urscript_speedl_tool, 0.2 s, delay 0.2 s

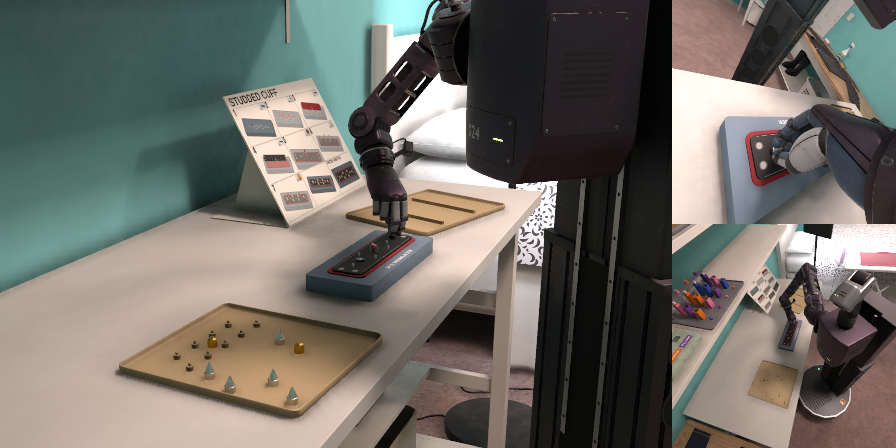R 105 421 1443, 0 100 0, 31 0 -95, 2, tips 13 32 103, 20 46 104, 4 48 105, -8 35 47, -18 35 43. Base. Camera 475, 0 27 96, 100 0 0

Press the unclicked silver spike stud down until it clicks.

speedl(in_tool([-0.001, 0.001, -0.004, 0.00, 0.00, 0.00]), a=5)
rq_move(228)
set_thumb([0.000, 0.000, 0.000])
set_index([0.000, 0.000, 0.000])
set_middle([0.000, 0.000, 0.000])
set_ring([0.000, 0.000, 0.000])
set_little([0.000, 0.000, 0.000])
set_base([0.000, 0.000, 0.00])
